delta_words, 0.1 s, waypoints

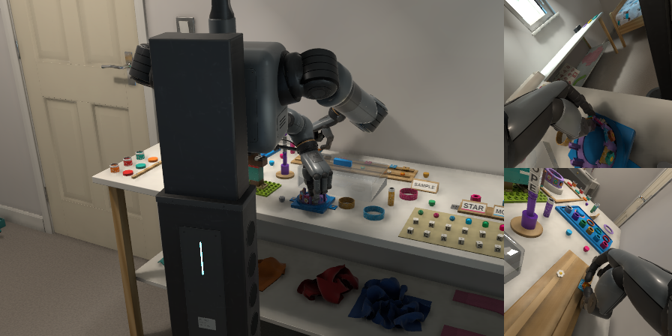R 218 686 1843, 0 100 2, -91 0 42, 2, tips 17 32 108, 25 57 109, 6 44 64, -13 42 57. L 164 686 1437, 5 100 -8, -44 9 89, 0, tips 16 -35 123, 24 -55 125, 6 -45 64, -14 -43 56. Base. Camera 725, -1 38 93, 100 3 0

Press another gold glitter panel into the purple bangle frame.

R left 1 down 1 tipaway 0 close 2t501506497i499493496m500500500r500501499 L right 0t503489497i499511495m500500500r500501502 B500500500
